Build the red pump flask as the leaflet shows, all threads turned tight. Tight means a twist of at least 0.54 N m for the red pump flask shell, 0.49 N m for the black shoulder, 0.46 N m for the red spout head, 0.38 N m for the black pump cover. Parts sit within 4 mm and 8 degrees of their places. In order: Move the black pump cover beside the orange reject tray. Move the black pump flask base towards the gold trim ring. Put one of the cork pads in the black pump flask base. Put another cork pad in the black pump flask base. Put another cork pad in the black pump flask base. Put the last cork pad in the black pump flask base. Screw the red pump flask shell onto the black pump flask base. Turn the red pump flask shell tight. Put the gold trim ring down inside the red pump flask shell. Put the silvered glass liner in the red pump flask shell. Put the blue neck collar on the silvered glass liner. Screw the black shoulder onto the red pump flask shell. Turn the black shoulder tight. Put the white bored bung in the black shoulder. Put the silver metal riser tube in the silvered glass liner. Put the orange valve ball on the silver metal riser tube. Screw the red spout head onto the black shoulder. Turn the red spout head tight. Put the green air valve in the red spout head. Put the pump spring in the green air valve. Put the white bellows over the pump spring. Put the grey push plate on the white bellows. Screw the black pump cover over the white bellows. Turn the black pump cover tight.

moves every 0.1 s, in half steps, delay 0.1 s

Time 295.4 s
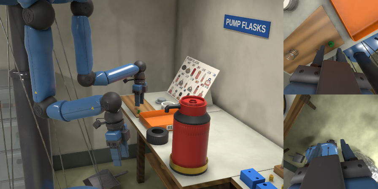C519 R483662507516599494467500406060e403623544 L495678688500600500458500409039e424623650

L498538499
L498534499
L500522500
L500508500
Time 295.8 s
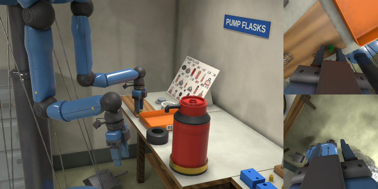C519 R483662507516599494467500406060e403623544 L495685687500600500458500409039e424623650

hold
L500500500500500500461
hold
hold
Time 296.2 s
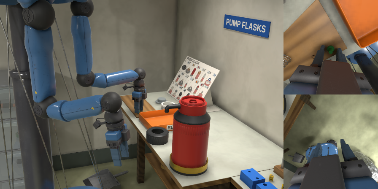C519 R483662507516599494467500406060e403623544 L495685687500600500458500409031e424623650

hold
hold
hold
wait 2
L500474500
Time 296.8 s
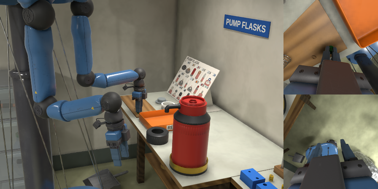C519 R483662507516599494467500406060e403623544 L495685687500600500458500409010e424623650

L506450499
L523434493
L543428484501504498500
L551436456501512494500
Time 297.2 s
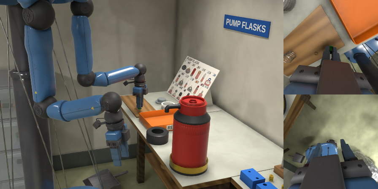C519 R483662507516599494467500406060e403623544 L498674686500600501457501410010e428623652

L547448428502518489500
L545452415501520487500
L545454412501520487500
L545454412501520487500
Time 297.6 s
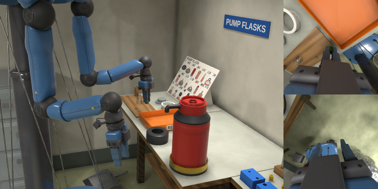C519 R483662507516599494467500406060e403623544 L509662671508600502446506416010e429623651

L545456412500522486500
L545456412500522486500
L546454411497520486500
L546454411497520486500
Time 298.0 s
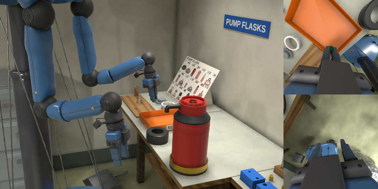C519 R483662507516599494467500406060e403623544 L519652652519598501434513426010e434622650

L545454412497520486500
L543454411496518491500
L543454411496514495500
L541454410497512498500
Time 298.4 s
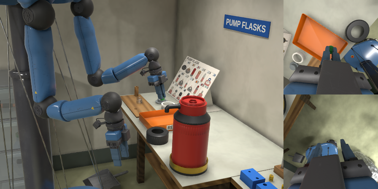C519 R483662507516599494467500406060e403623544 L528642632526596496426517435010e444621646

L540454412497510501500
L540454412497508501500
L542454413497508501500
L540454412497508501500
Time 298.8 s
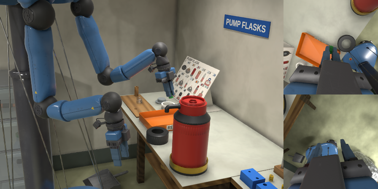C519 R483662507516599494467500406060e403623544 L538632613526596492422516440010e459615638

L540454412497508501500
L540454412497508501500
L540454412497508501500
L539454414498508503500
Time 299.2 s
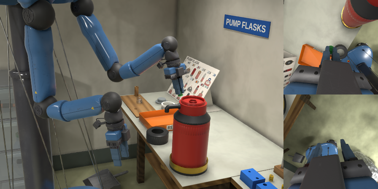C519 R483662507516599494467500406060e403623544 L548621591524596489417515445010e472606627

L538454415500506507500
L536456414506504513500
L535458416510502518500
L529460426511502521500
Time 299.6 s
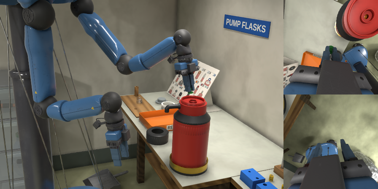C519 R483662507516599494467500406060e403623544 L555613574516598491415509449010e486587613

L524466438510502518500
L516472439508502514500
L492484429507504511500
L470496423505506508500
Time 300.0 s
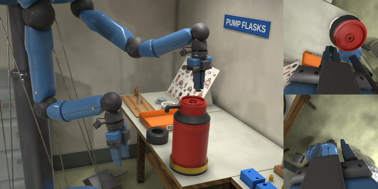C519 R483662507516599494467500406060e403623544 L560606560503600499413502450010e494565602

L460506435502506504500
L465510457499504502500
L479508480
hold
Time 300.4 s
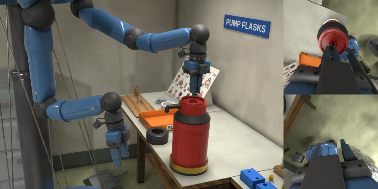C519 R483662507516599494467500406060e403623544 L552607547500600500411500454010e491562596

hold
L502500501
hold
hold
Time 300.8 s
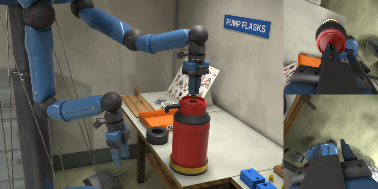C519 R483662507516599494467500406060e403623544 L552607547500600500411499454010e491562596

hold
hold
L498500499
L497502498
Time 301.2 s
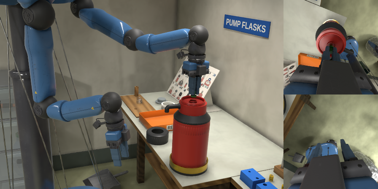C519 R483662507516599494467500406060e403623544 L552607547500600500411500454010e491562596

L497506498
L498508499
L499510502
L499510502
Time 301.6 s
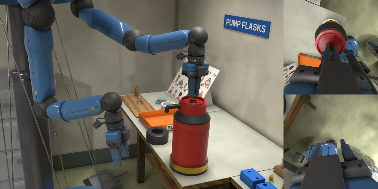C519 R483662507516599494467500406060e403623544 L552609547500600500411500454010e490563596

L500508500
L500508500
L500510500
L500510500
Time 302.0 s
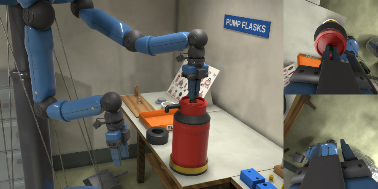C519 R483662507516599494467500406060e403623544 L552612547500600500411500454010e490564596

L500508500
L500508500
L497508501
hold
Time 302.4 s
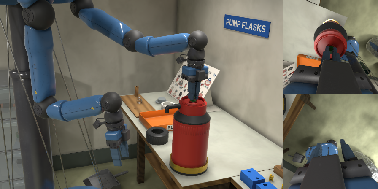C519 R483662507516599494467500406060e403623544 L552612547500600500411500454010e490564596

hold
L500500500500500500500
hold
hold
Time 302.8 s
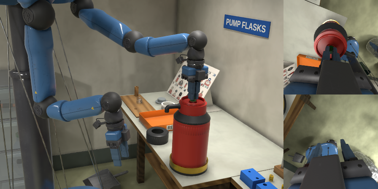C519 R483662507516599494467500406060e403623544 L552612547500600499411500454010e490564597

hold
L500500500500500500510
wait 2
L500500500
hold
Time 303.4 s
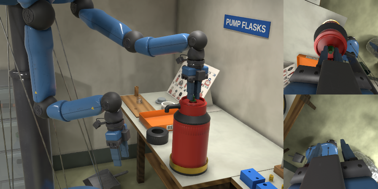C519 R483662507516599494467500406060e403623544 L552612547500600500411500454020e490564596

L500492500
L497484501
L497478501502500501500
L499478502
L500484500
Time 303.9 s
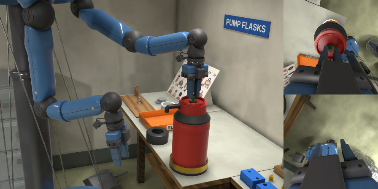C519 R483662507516599494467500406060e403623544 L552609547500600500411500454020e490563596

L500494500
L500498500
L500498500500500500486
hold
hold
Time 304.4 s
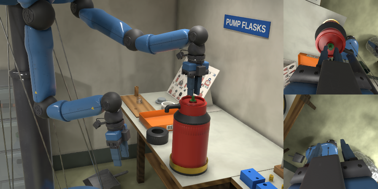C519 R483662507516599494467500406060e403623544 L552608547500600500411500454020e491562596

hold
hold
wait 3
L500506500
L500516500
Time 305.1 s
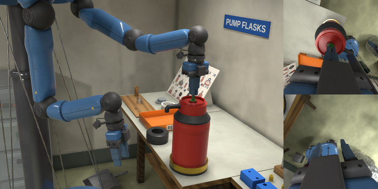C519 R483662507516599494467500406060e403623544 L552608547500600500411500454003e491562596

L499522502
L499518502
L499524502
L500526500
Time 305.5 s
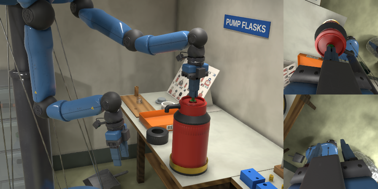C519 R482662507516598494467500406060e403623544 L552610547500600500411500454003e490563596

L497528501
L499534502
L499540502
L499544502
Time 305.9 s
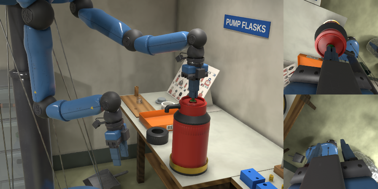C519 R482661507516598494467500406060e403623544 L552610547501600500411501454003e490563596

L499548502
hold
L499550502
L499552502
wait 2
L499530502
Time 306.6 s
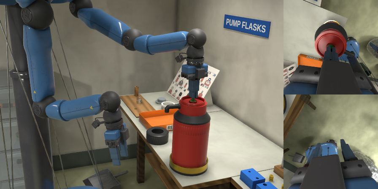C519 R482661507517598494467500406060e403623544 L552610547502600499411501454003e490563596

L499506502
L499480502
L500456507497500501500
L509456527485494493500
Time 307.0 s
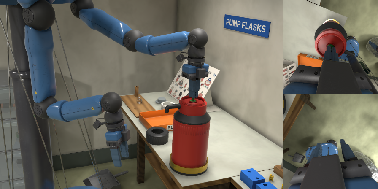C519 R483662507516599494467500406060e403623544 L552608547500600500411500454003e491563596

L518476547475488487500
L518494563474488484500
L505504569479490480500
L488512573486490477500
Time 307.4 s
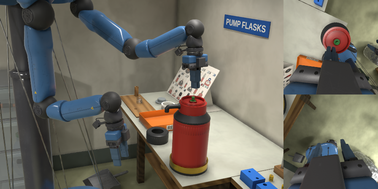C519 R483662507516599494467500406060e403623544 L555603557511598484415501447003e487582608

L472516576492490474500
L462514577495490474500
L463510564497494479500
L474508545500496486500
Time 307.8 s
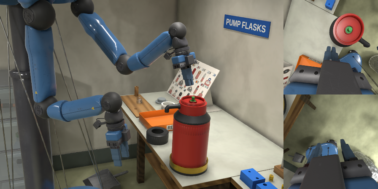C519 R483662507516599494467500406060e403623544 L548606575532592479421514441003e475601619

L490506524
hold
L501502498500500500500
hold
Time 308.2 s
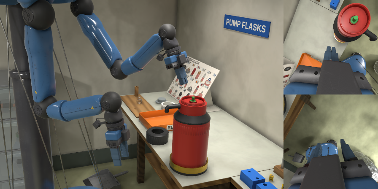C519 R483662507516599494467500406060e403623544 L547607578535592480422516440003e472603621

hold
hold
hold
B498502494
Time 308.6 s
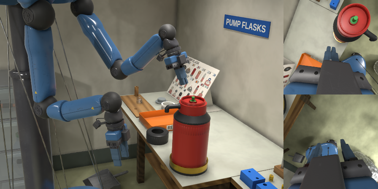C519 R483662507516599494467500406060e403623544 L546607578535591480422517440003e472603621

B494508480
B488517463
B484524449
B482527441
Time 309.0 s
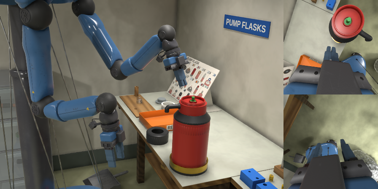C519 R473662505515599493460500408060e395623551 L542607570533592477417516446003e471603620

B482526442
B484522450
B489516463
B495507481
